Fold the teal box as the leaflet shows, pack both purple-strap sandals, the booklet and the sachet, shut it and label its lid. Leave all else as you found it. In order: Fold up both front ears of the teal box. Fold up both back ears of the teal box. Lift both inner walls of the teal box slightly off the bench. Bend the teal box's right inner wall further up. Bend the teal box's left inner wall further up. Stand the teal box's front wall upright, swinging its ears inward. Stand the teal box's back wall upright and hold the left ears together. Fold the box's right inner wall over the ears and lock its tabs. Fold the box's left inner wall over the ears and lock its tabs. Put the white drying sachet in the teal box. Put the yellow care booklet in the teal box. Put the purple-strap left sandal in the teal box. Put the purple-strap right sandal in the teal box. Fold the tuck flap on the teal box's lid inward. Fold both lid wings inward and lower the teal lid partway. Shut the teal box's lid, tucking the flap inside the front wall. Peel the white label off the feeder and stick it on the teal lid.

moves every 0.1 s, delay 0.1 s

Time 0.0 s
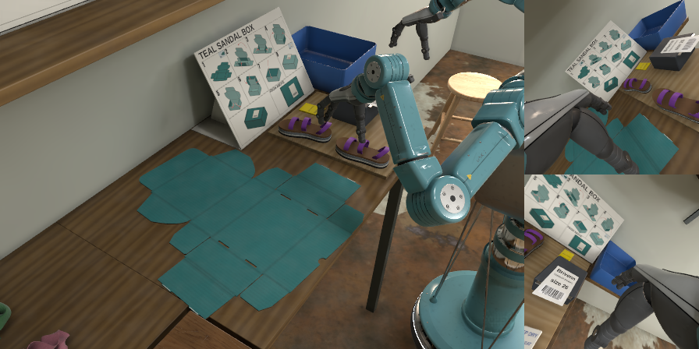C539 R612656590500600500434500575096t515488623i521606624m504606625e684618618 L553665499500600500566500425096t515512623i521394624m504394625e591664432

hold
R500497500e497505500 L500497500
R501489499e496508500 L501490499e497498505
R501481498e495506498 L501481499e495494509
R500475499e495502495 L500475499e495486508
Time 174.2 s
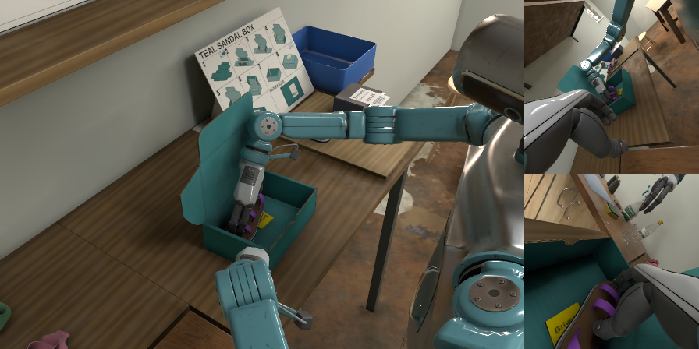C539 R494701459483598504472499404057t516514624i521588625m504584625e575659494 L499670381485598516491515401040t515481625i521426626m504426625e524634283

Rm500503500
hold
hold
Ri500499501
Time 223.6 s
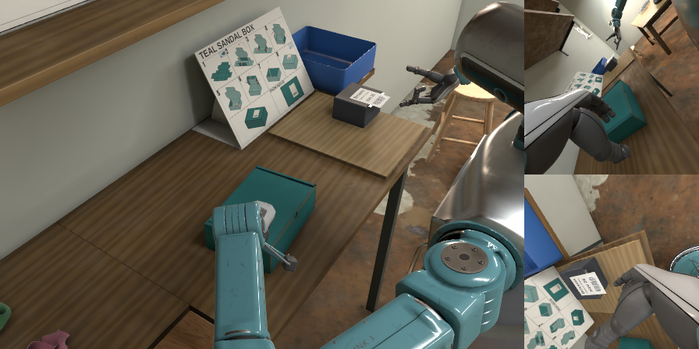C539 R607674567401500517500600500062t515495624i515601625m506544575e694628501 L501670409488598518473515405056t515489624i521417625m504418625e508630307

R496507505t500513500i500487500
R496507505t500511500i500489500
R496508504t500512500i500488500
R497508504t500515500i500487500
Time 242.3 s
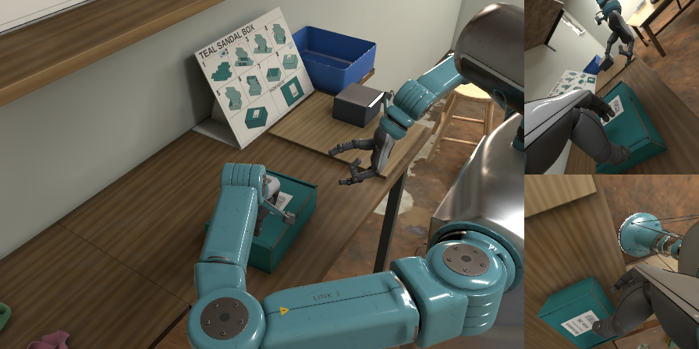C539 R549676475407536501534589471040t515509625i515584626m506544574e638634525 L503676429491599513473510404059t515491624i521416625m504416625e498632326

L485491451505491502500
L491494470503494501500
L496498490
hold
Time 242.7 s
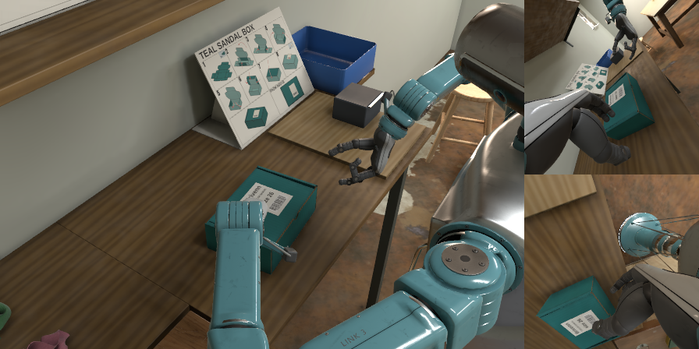C539 R549676475407536501534589471040t515509625i515584626m506544574e638634525 L498672413486597518483515403059t515491624i521416625m504416625e506631310

hold
hold
hold
L500500500
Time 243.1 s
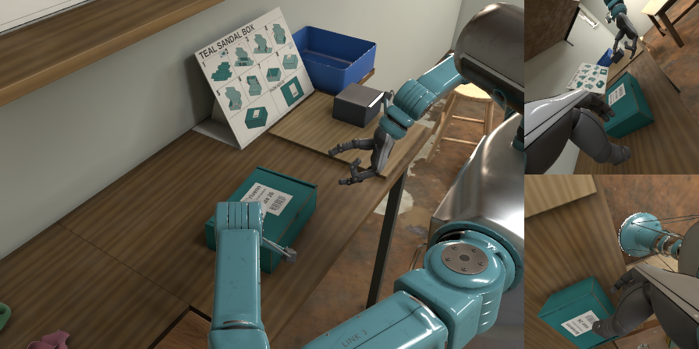C539 R549676475407536501534589471040t515509625i515584626m506544574e638634525 L498672413486598517483515403059t515491624i521416625m504416625e505631310

hold
hold
hold
hold
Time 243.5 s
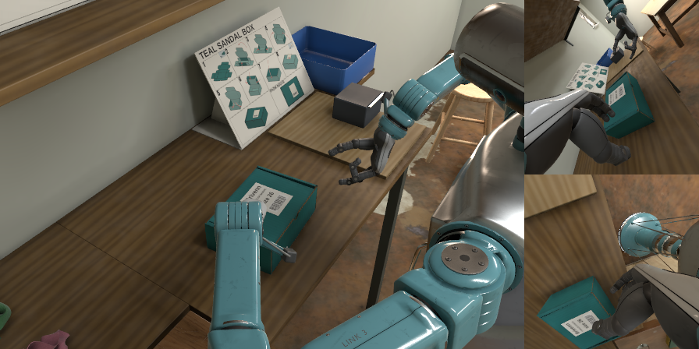C539 R549676475407536501534589471040t515509625i515584626m506544574e638634525 L498672413486598517483515403059t515491624i521416625m504416625e505631310

hold
hold
hold
hold
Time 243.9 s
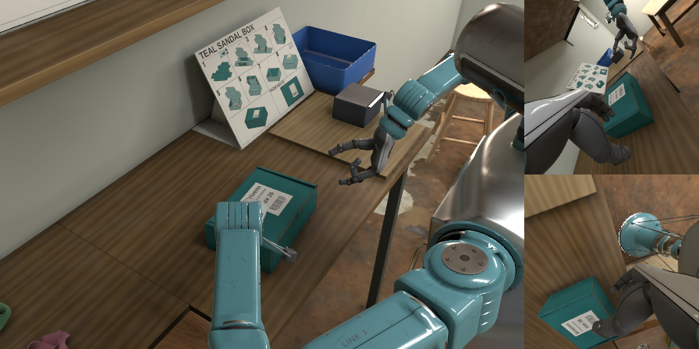C539 R549676475407536501534589471040t515509625i515584626m506544574e638634525 L498672413486598517483515403059t515491624i521416625m504416625e505631310

done
